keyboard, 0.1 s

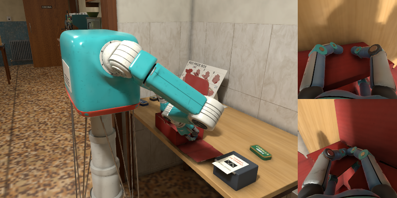R 223 575 1051, 58 75 33, -80 43 43, 5, tips 0 -8 122, 8 0 124, 0 10 123, -10 0 123. L 129 571 1257, 33 93 14, 31 -24 92, 11, tips 0 19 120, 20 0 120, 0 -6 117, -6 0 117. Base. Camera 607, 0 34 94, 100 1 0

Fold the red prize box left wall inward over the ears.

R> a1 r9 s2 k1 j3 z4 thumb 0 -3 0 index 2 0 -1 middle 0 2 0 ring -2 0 0 L> x11
